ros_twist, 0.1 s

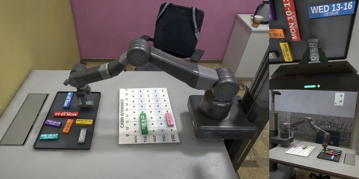R 782 -123 57, 0 0 -100, 0 -100 0, 31. Base. Camera 482 793 932, 0 -77 -64, -100 -1 1

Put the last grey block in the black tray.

twist: {linear: {x: 0.003, y: 0.000, z: -0.042}, angular: {x: 0.00, y: 0.00, z: 0.00}}
gripper: {position: 0.021}
cmd_vel: {linear: {x: 0.000, y: 0.000}, angular: {z: 0.00}}
